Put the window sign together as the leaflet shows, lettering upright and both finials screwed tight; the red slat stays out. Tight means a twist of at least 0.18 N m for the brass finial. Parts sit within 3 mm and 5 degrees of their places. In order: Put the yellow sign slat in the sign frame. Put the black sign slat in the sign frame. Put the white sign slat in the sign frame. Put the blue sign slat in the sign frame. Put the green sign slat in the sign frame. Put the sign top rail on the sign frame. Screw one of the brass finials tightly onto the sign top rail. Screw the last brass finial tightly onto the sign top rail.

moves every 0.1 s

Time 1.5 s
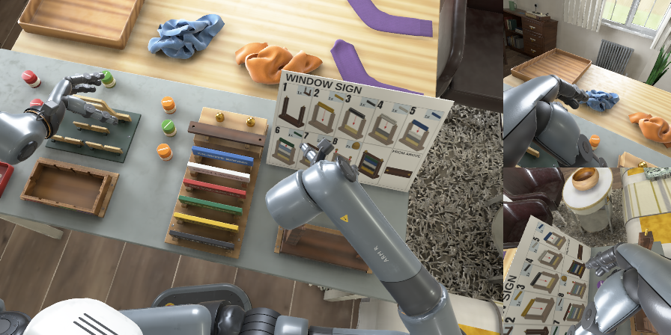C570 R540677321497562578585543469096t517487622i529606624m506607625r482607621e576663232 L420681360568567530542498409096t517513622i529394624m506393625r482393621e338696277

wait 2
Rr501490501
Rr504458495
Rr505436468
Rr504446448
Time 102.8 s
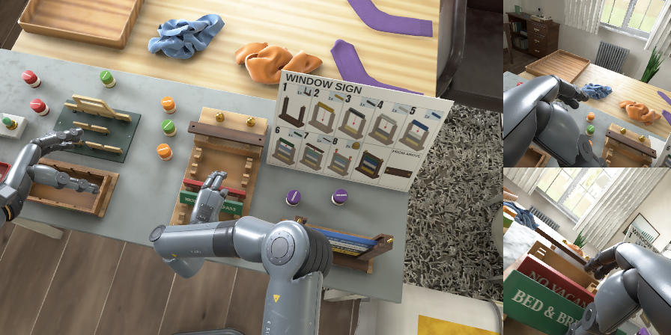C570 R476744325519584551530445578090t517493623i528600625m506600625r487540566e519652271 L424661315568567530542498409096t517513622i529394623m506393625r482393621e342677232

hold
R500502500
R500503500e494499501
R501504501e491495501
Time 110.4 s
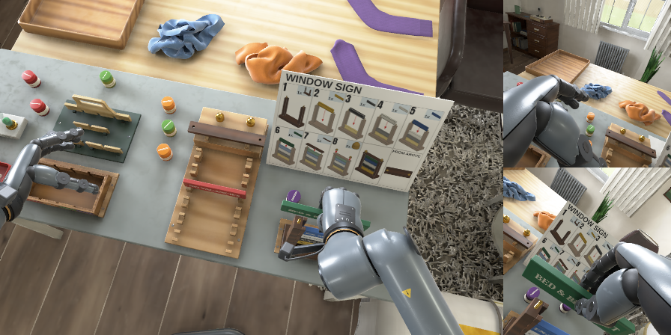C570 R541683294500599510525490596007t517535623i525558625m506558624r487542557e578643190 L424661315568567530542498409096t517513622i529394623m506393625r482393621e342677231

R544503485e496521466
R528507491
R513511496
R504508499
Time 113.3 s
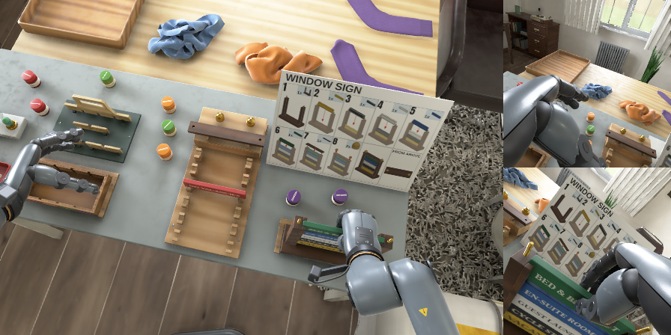C570 R551704290500599512521488597007t517535623i525559625m506558624r487542557e576645177 L424661315568567530542498409096t517513622i529394623m506393625r482393621e342677231

R500508500e500493502
Re500496501
Rt501513496i499492497r500501500
hold
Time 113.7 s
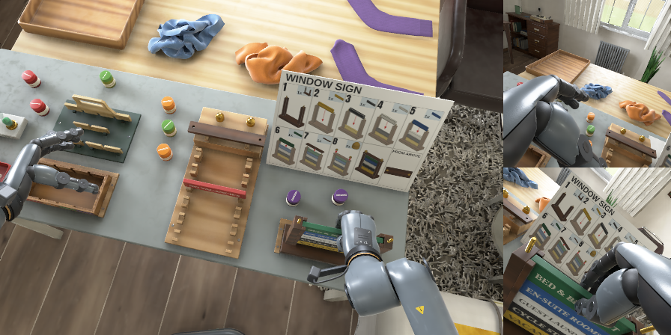C570 R551705290500599513521488597007t517535623i525558624m506558624r486543557e575643178 L424661315568567530542498409096t517513622i529394623m506393625r482393621e342677231

hold
R500501500t500507498i500496499m500497499
Rt500501500i500501500m500501500r500499500
Rt500499500
R500500499t500499500i500502500m500502500
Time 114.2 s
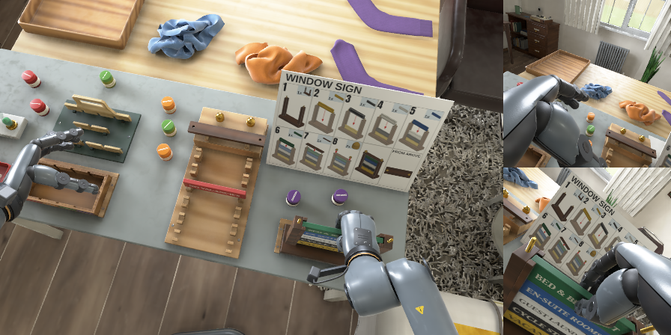C570 R551705290500599513521488597010t517534624i525560625m506560625r486542557e576643178 L424661315568567530542498409096t517513622i529394623m506393625r482393621e342677231

R500499500t500498500i500502500m500502500
R500498500t500497500i500503500m500503500
R500492500t500491500i501509500m500509500r500499504
R499485500t500487500i501513500m500513500r500498506
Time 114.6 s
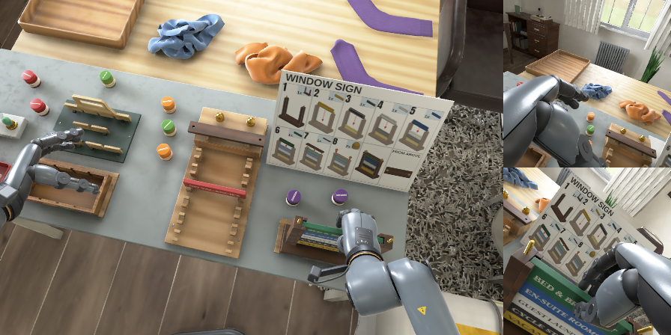C570 R551703290500599512521488597021t517528624i525566625m506566625r487541558e575643178 L424661315568567530542498409096t517513622i529394623m506393625r482393621e342677231

R497473502t500487500i501513500m500513500r500499508
R494463505
R482466516r500500504e505496522
R469475526499501500500
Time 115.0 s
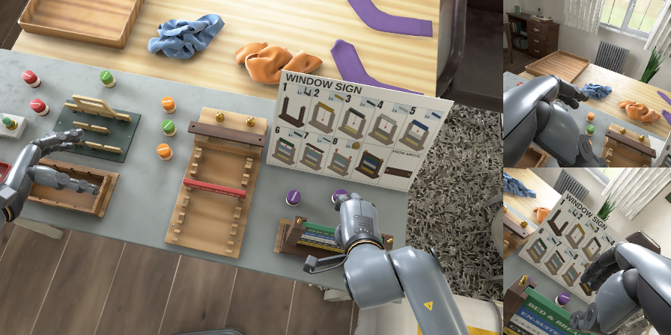C570 R546689294500599512521488597042t517517624i526576625m506576625r487541566e576642181 L424661314568567530542498409096t517513622i529394623m506393625r482393621e342677232

R460487534498501500500
R458496536r500500501
R457500536499500500500
R457500534499500500500
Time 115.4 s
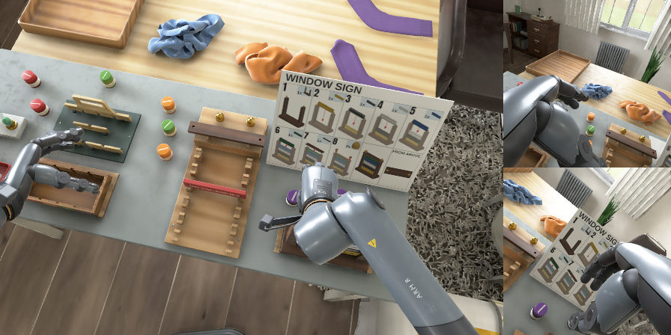C570 R530687308500600510522491597043t517517624i526576625m506576625r487540567e576633206 L424661315568567530542498409096t517513622i529394623m506393625r482393621e342677232

R457500534499501500500
R458500535499501500500e476484556
R457500535499500500500
R457500535499500500500
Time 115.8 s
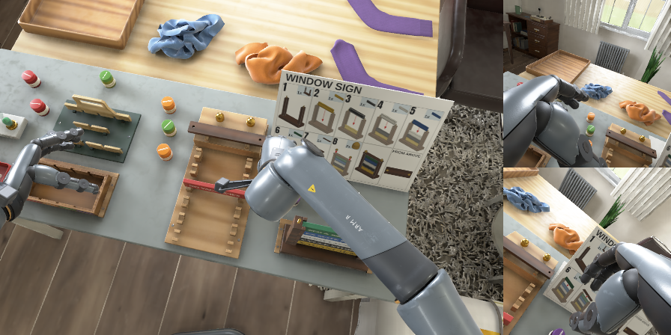C570 R512687323500600507523493597043t517517624i526576625m506576625r487540567e566627231 L424661315568567530542498409096t517513622i529394623m506393625r482393621e342677232

R458502536499501500500
R461505537499501500500
R466512538499501500500
R471520540
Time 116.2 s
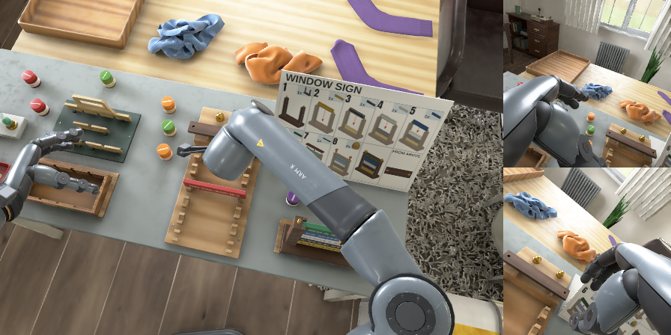C570 R493691341501600504525496597043t517517624i526576625m506576625r487540567e551626250 L424661315568567530542498409096t517513622i529394623m506393625r482393621e342677232

R478528541499500501500
R485534540499500501500e466520529
R490537539499501500500
R493539537
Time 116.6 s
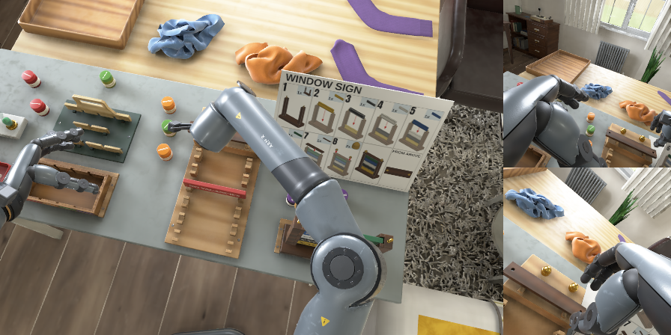C570 R486706358500600500525500597043t517517624i526576625m506576625r487540567e535635264 L424661315568567530542498409096t517513622i529394623m506393625r482393621e342677232

R494542534500500500500
R495544531500500500500
R498545522
R500543513501500500500
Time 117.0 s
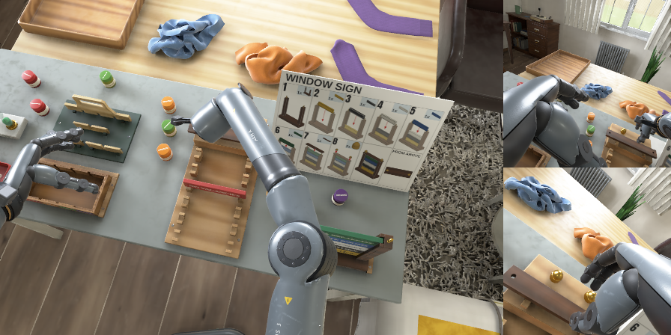C570 R483724369500600499526501597043t517517624i526576625m506576625r487540567e522650271 L424661315568567530542498409096t517513622i529394623m506393625r482393621e342677232

R501532506
R502520502
R503509501
hold
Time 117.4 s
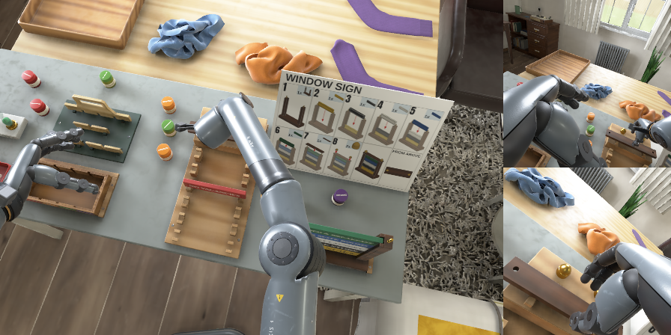C570 R483732370500600500526500597043t517517624i526576625m506576625r487540567e518657272 L424661315568567530542498409096t517513622i529394623m506393625r482393621e342677232

hold
hold
hold
R500504500
R499510500
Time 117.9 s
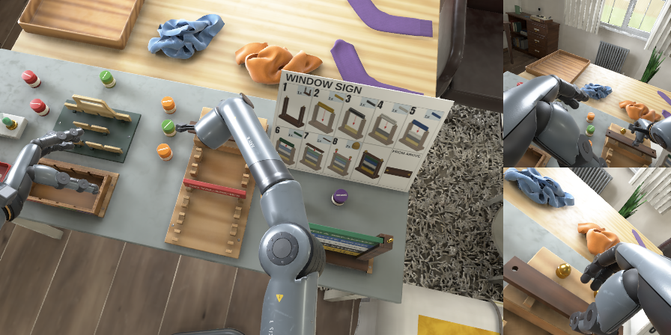C570 R484733370500600500526500597043t517517624i526576625m506576625r487540567e518657272 L424661315568567530542498409096t517513622i529394623m506393625r482393621e342677232

R498517500
R499521500
R499520500
R500513500
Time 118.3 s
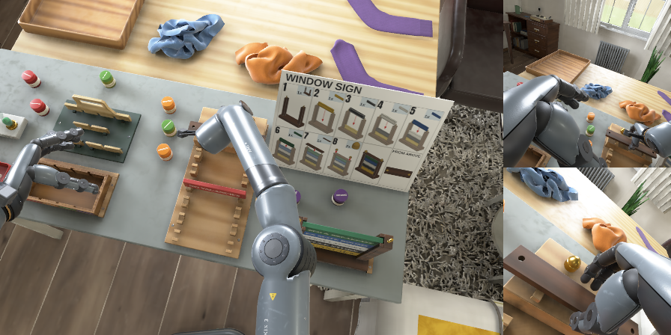C570 R483741370500600500526500597043t517517624i526576625m506576625r487540567e515662272 L424661315568567530542498409096t517513622i529394623m506393625r482393621e342677232

R500507499
hold
hold
hold
Rt500506500i499494500m500494500
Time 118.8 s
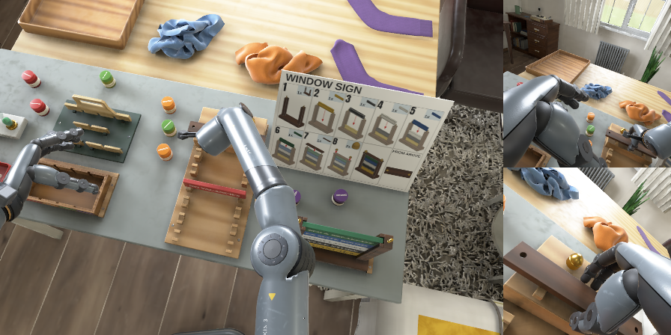C570 R483742370500600500526500597043t517517624i526576625m506576625r487540567e515663272 L424661315568567530542498409096t517513622i529394623m506393625r482393621e342677232

Rt500511500i499489500m500489500
Rt500504500i500499500m500498500
Rt501509498i500497499m500496498r500500498
Rt501515496i500495498m500494497r500500497
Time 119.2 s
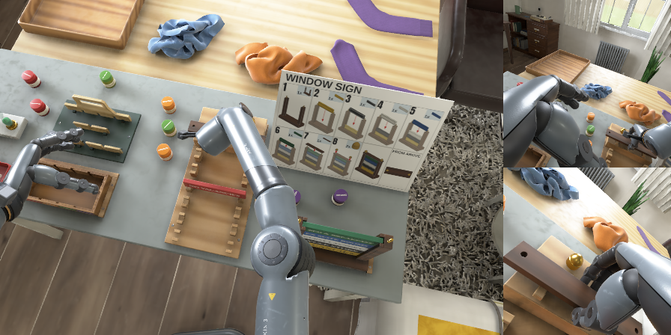C570 R483742370500600500526500597031t517524623i526571624m506571624r487540566e515663272 L424661315568567530542498409096t517513622i529394623m506393625r482393621e342677232

Rt501517496i499491498m500491497
R500496500r500500497
R500490500t501516496i499491498m500491497r500500497
R501479499
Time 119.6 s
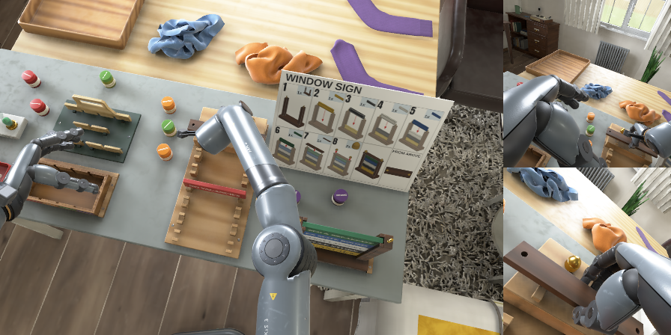C570 R483741370500600500526500597029t517525623i526570624m506570624r487541563e515662272 L424661315568567530542498409096t517513622i529394623m506393625r482393621e342677232

R501467496r500500497
R502457490
R504452482
R506452476m500491498r500501497
